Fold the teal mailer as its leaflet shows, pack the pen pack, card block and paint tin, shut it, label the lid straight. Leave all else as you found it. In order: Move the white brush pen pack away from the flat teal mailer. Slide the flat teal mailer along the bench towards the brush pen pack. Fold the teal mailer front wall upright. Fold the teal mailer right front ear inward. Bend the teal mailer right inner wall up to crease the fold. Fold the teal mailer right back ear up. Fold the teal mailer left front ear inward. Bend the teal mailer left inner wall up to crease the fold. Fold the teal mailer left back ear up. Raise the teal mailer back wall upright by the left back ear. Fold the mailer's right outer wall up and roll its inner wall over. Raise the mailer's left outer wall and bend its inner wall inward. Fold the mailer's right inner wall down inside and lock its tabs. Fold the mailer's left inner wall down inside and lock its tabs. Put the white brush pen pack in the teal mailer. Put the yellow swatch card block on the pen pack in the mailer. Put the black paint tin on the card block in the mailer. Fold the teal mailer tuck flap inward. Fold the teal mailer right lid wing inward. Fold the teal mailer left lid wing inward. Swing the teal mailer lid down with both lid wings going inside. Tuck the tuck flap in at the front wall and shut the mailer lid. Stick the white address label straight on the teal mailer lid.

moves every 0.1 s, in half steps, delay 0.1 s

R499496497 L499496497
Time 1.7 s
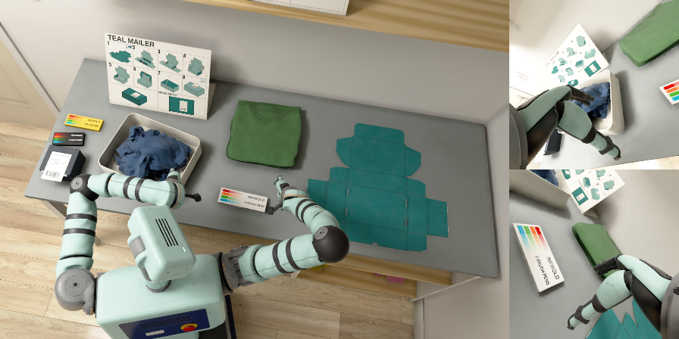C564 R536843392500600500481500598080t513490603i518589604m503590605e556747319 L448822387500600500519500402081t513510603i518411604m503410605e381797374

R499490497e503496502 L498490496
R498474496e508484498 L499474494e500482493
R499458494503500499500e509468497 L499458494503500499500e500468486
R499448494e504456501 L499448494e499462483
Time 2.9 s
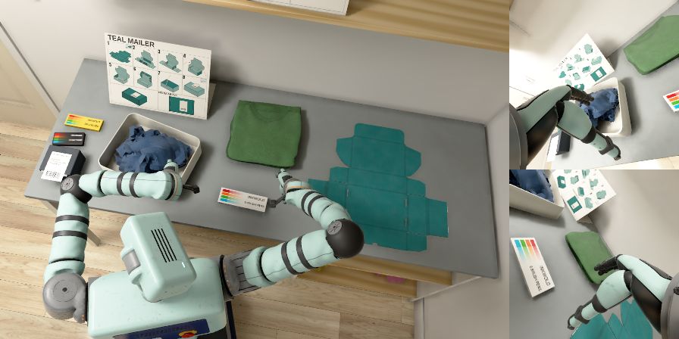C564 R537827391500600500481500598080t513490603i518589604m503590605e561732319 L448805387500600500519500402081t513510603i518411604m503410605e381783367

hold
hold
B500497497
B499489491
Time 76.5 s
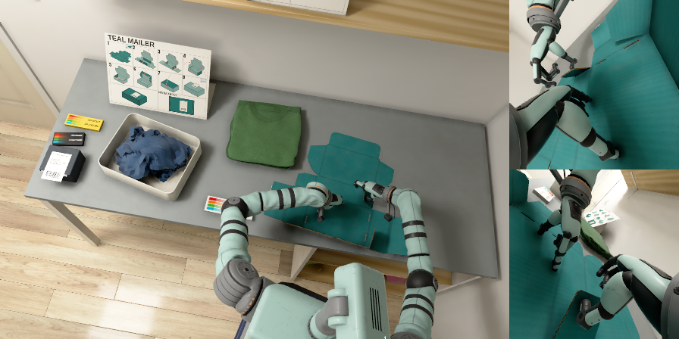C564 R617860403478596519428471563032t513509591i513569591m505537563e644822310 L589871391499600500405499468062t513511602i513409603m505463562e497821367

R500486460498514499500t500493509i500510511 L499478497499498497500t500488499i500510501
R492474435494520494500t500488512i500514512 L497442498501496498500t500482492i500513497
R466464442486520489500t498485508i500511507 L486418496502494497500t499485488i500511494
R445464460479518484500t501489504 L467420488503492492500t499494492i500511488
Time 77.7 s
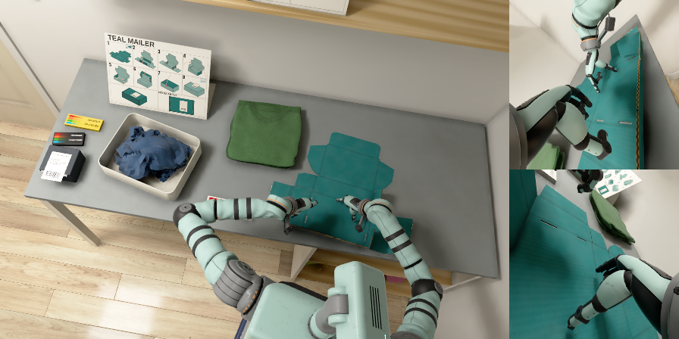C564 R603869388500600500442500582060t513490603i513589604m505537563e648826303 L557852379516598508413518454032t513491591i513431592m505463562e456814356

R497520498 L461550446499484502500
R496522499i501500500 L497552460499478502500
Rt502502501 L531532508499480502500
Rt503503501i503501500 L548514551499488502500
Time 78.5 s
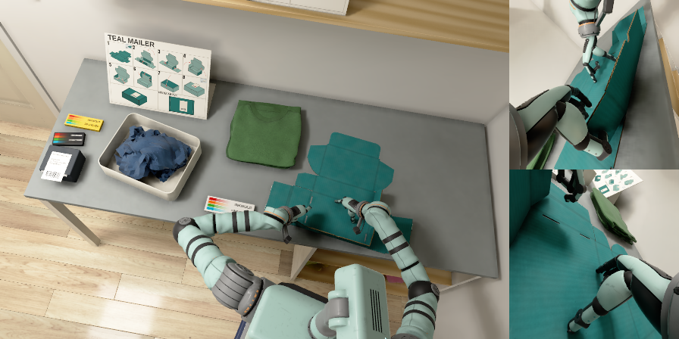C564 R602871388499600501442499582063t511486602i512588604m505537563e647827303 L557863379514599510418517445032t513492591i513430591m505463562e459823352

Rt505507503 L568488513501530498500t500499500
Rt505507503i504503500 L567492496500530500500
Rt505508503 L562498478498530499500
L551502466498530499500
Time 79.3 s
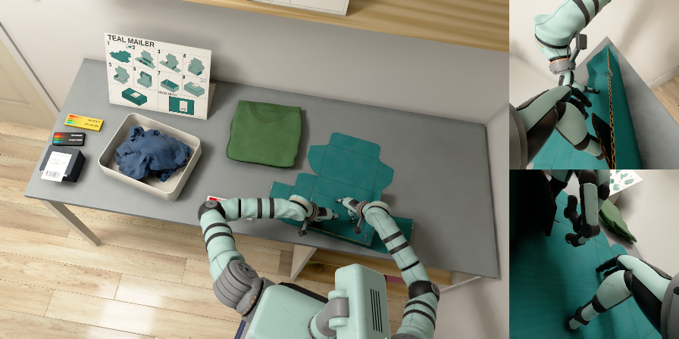C564 R602871388500600501443499582063t513488603i513589603m505537563e647827303 L581863373517599503403517485031t512490591i513430591m505463562e478820364

L504506479t502500500
hold
Rt504510503 Lt502501500
Ri504501500 Lt501501500
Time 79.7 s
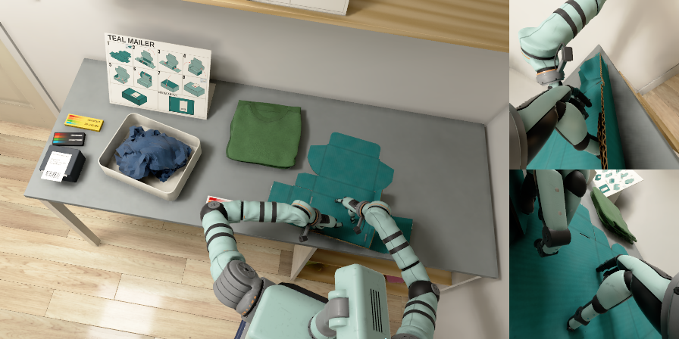C564 R602871388500600501443499582063t513488603i513590603m505537563e647827304 L583864368517599501402517491031t513490591i513430591m505463562e479821364

Rt505511503i504500500
L498494511500498500500t500501500
Rt504512503 L495478540500494500500
Ri503498501 L492462557500488500500
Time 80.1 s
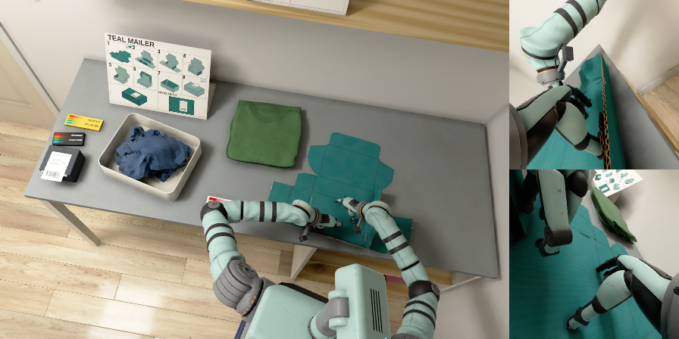C564 R602871388500600501443499582063t513488603i513590603m505537563e647827304 L583864369517599502402517491031t513491591i513430591m505463562e479821364

Ri503496501 L481450533500478500500
Rt504513504i503495502 L473448501500470500500
Ri503493502 L469454482500466500500
Rt504514504i503491503 L469466470500464500500
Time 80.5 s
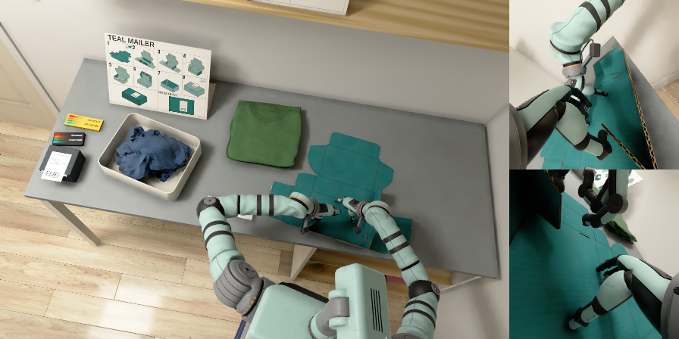C564 R602871388500600501443499582063t513487603i513590603m505537563e647827304 L579854375517599504405517476032t513491591i513430591m505463562e476816366

Ri503489503 L468490458500464500500
Rt504514504i503488504 L468514453500468500500
Ri502486504 L479534467500474500500
Rt504515504i502485504 L490544489500480500500
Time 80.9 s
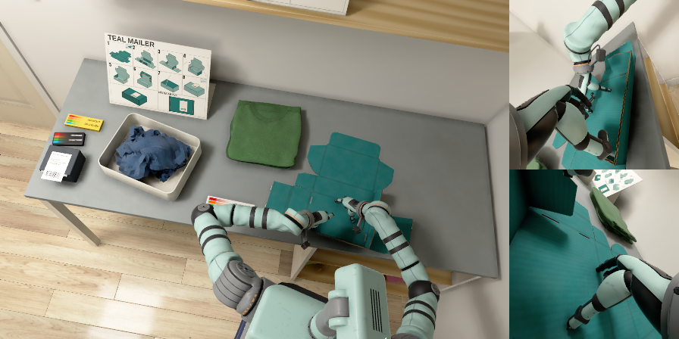C564 R602871388499600501443499582062t513488603i513589603m505537563e647827304 L572851367515598509414518451032t513491591i513430591m505463562e472822360

L500534512
Ri503486503 L506526528501496503500t499500500
Rt506515504 L512524541t497499500
Rt508514504 L512518541500502500500t495498500e502490508
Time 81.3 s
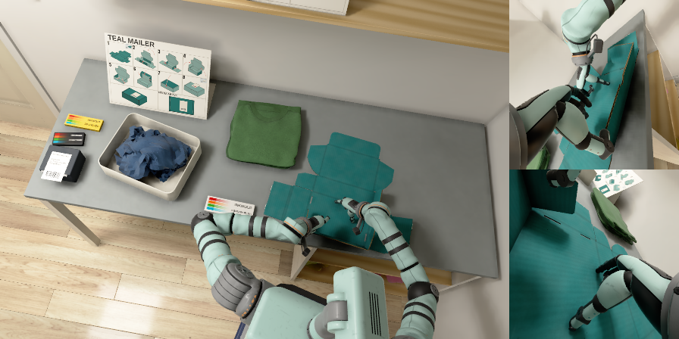C564 R602871387500600501442499582060t510490603i512587604m505537563e646827304 L570855366514599510419517443033t516492591i513430591m505463562e473827358

Ri504487503 L505500525501508498500e491480511
Rt509514504 L494484517502516497500t496500500e476470511
L475470534502526497500t496501500e455446514
Rt507515504 L460466555499532497500t500501500
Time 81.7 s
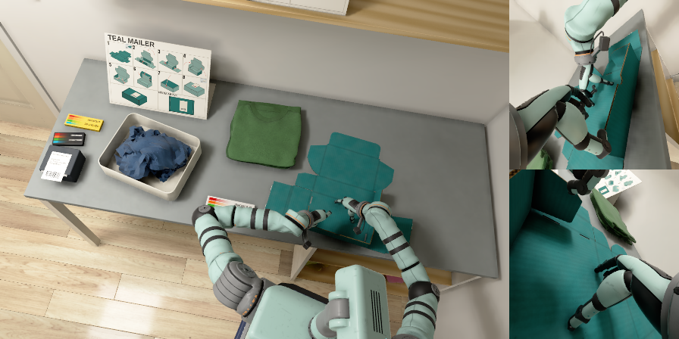C564 R602871388499600502442498582060t513489603i515586605m505537563e647827303 L571853371513599509416516448031t512490591i513430591m505463562e472821361

L449472572501532496500
L440482581502524494500t502501500
Rt506516503i500488502 L432494580504510491500
L424506572503500488500
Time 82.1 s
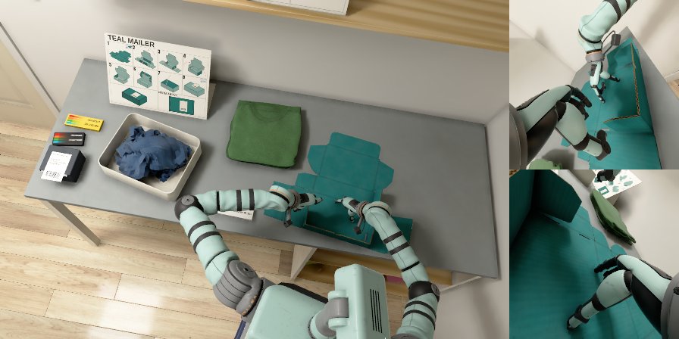C564 R602871388499600502442498581060t513489603i515586605m505537563e647827303 L561847385517598506407519468031t512491591i513430591m505463562e459804363

Ri499488502 L421520566503494488500
L427536557505494489500
Ri499489502 L439552542
L449564527501498498500
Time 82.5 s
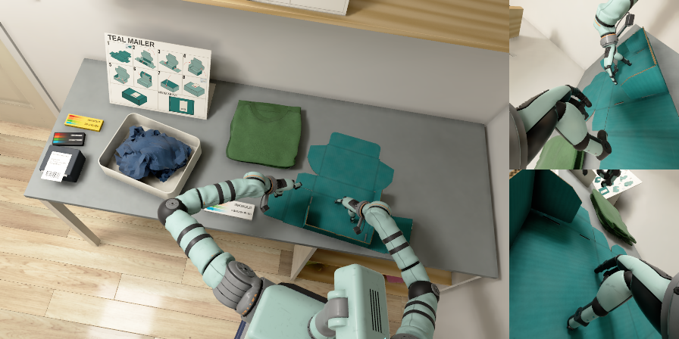C564 R602871388499600502442498581059t513489603i514585605m505537563e647827303 L544852399526596510410528466032t513491591i513430591m505463562e449799356

Rt506516504 L456572519
L465566513
L481536507
Ri499489502 L496510502
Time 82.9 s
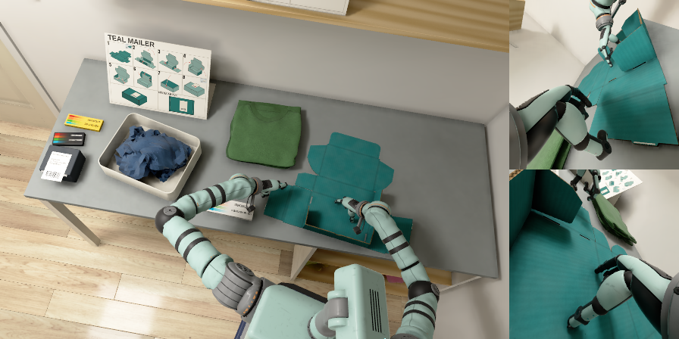C564 R602871388499600502442498581059t513490603i514585605m505537563e647827303 L534866404527596510411529466032t513491591i513430591m505463562e447805352

hold
hold
hold
hold
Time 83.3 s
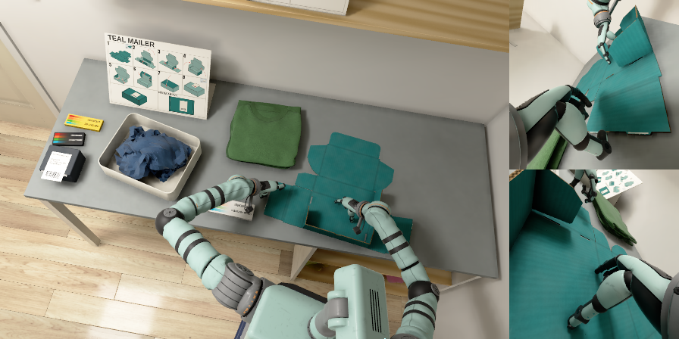C564 R601871388499600502442498581058t513490603i513585605m505537563e647827303 L534868404527596510411529466032t513491591i513430591m505463562e447806352

L502500504
Rt506515503 L501502506
hold
hold
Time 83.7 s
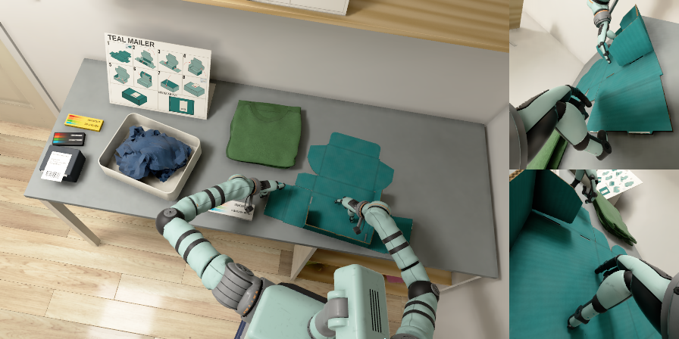C564 R601871388499600501442498581058t513490603i513585605m505537563e647827303 L533868404527596511411529466032t513491591i513430591m505463562e447807352

hold
hold
hold
Rt505515504
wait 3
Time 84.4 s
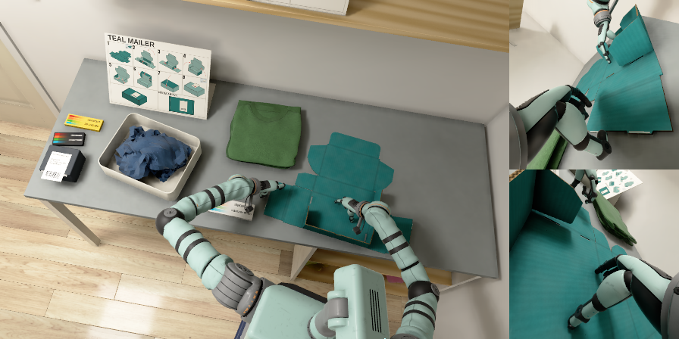C564 R601871388499600502442498581058t513490603i513585605m505537563e647827303 L534868404527596511411529466032t513491591i513430591m505463562e447807352

Ri500489502
hold
hold
Rt506514503
Rt506513503
hold
hold
hold
hold
Rt505513503
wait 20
Rt505512503
hold
Rt505511503
L504508501
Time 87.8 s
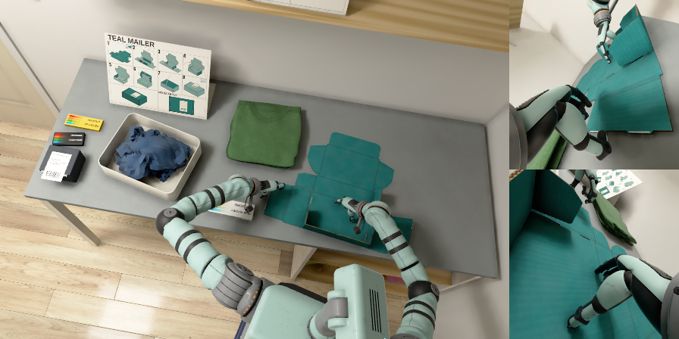C564 R601870388499600502442498581058t513490603i513585605m505537563e647827303 L534868404527596511411529466032t513491591i513430591m505463562e447807352

Rt505510502 L508520498
L508522498
L504516501
L507508500
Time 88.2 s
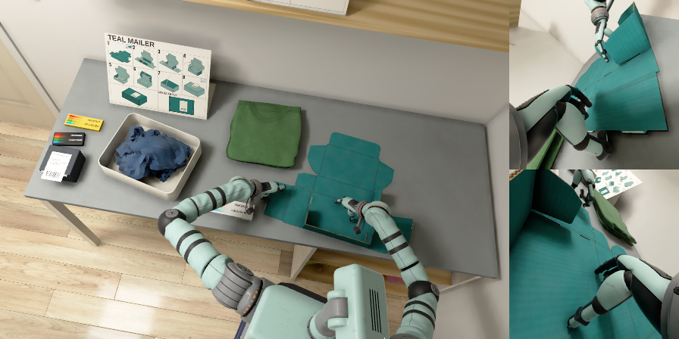C564 R601870388499600502442498581059t513489603i513584605m505537563e647827303 L535871404527596510411529466032t513491591i513430591m505463562e449809352

L513506499500500500500
Rt505510503 L516506498
L517506496
Rt506509502 L517506496t503499500
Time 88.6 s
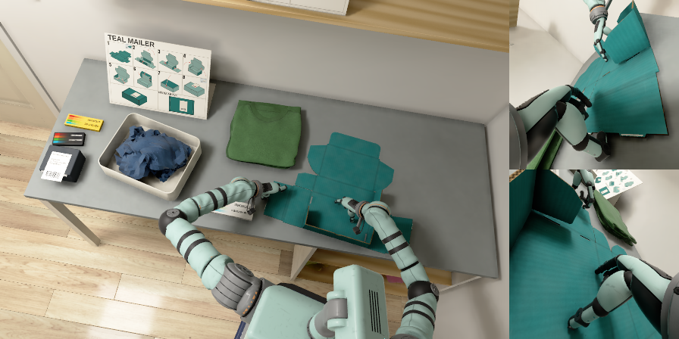C564 R601871388499600502442498581059t512489603i512584605m505537563e647827303 L536871403526596511411529466033t511492591i513430591m505463562e449809353

Ri501490502 Lt504498500
Ri502490502 L514504500t506497500
L513500502
Rt506508502 L512496500t508496500
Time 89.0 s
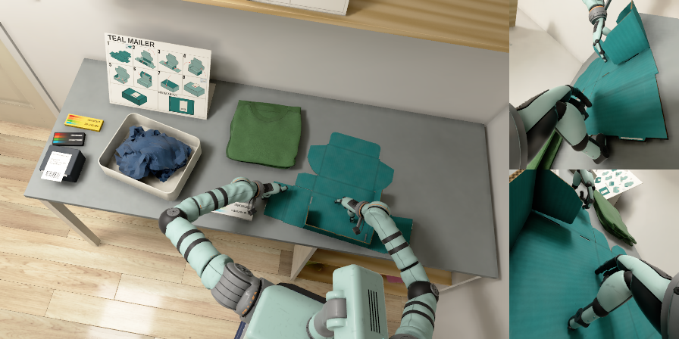C564 R601870388499600502442498581059t512489603i512584605m505537563e647827303 L536871403526596511410528466034t509493591i513430591m505463562e450809353

L512490500
L513484499t508495499
L514478497t507494498
Rt505507502 L516474498t508493498
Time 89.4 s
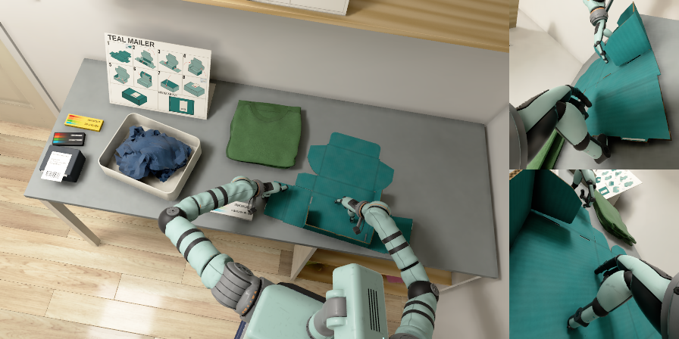C564 R601870388499600502442498581059t513489603i513584605m505537563e647827303 L536870403526596511410528466035t510494593i513430591m505463562e449808353

L518472498t508492497
L525468495t508492497
Rt505507501 L530468494
Rt505506501i502491502 L528468494t499501500
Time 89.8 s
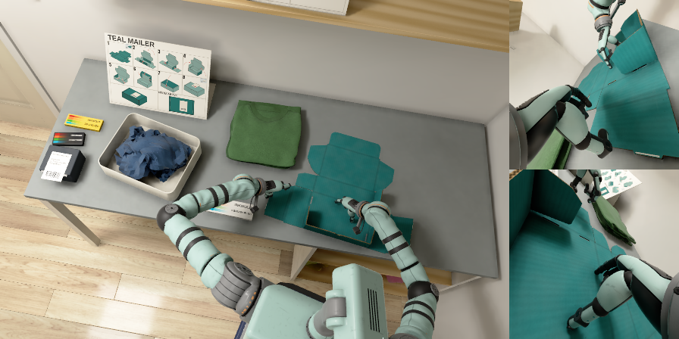C564 R601870388499600502442498581058t513489603i513583605m505537563e647827303 L539864402527596511410529466029t516488591i513430591m505463562e449804355

Rt504506501 L528470494t496504501
Rt504505501 L530474491
Rt503504500 L533476490
Ri501490502 L526470500500502500500t499501500
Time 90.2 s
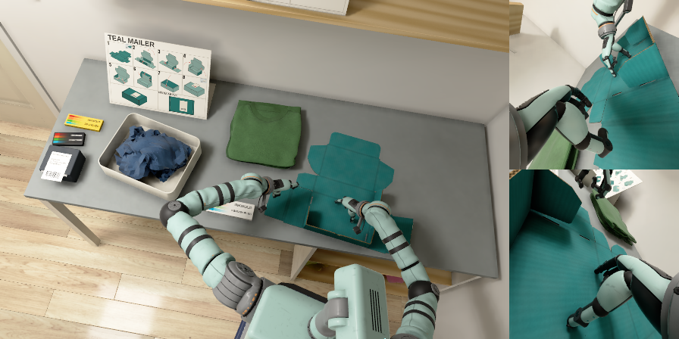C564 R602870388499600502442498581058t514490603i513584605m505537563e647827303 L546857401527596511411529466031t514490591i513430591m505463562e451803357

L517460514500506500500
L530472531500516500500
Rt504504501 L557494549500526500500
Rt503504501i501490502 L570510557500532500500
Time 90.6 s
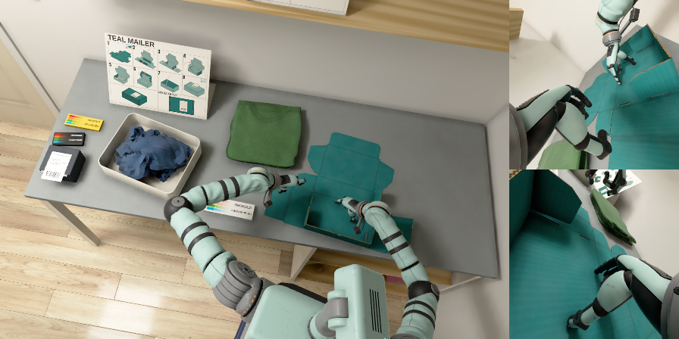C564 R602870388499600502442498582058t514489602i513584605m505537563e647827303 L551851403527596509409529471032t513491591i513430591m505463562e455801361

L569520559500532500500
L545536551500524500500
L517550540500514500500
L494558532500508500500
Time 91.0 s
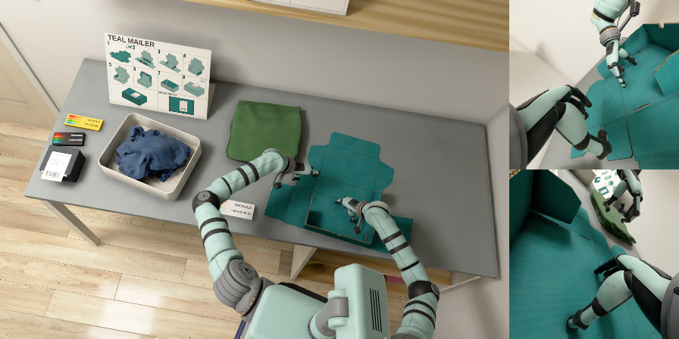C564 R602870388499600502442498581059t514489602i513583605m505537563e647827303 L565855415529596502405529493032t513491591i513430591m505463562e475811368

Rt502505501 L481564526
Rt502505500 L485546516
L494518506
Rt501505501
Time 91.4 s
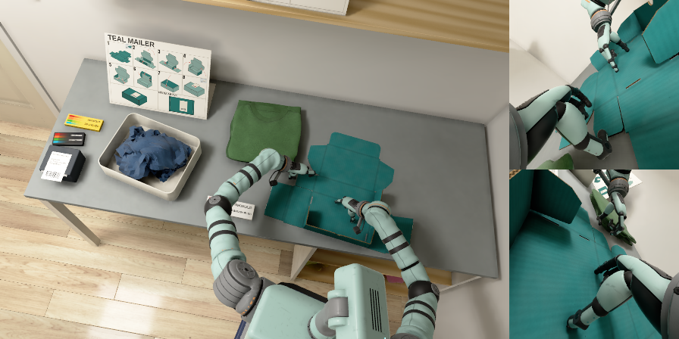C564 R601870388499600502442498581059t514489602i513584605m505537563e647827303 L563867420529596501405529496032t513491591i513430591m505463562e483817367

Rt501505501
hold
Rt502506501i501490502 L499500502500500500500
hold
hold
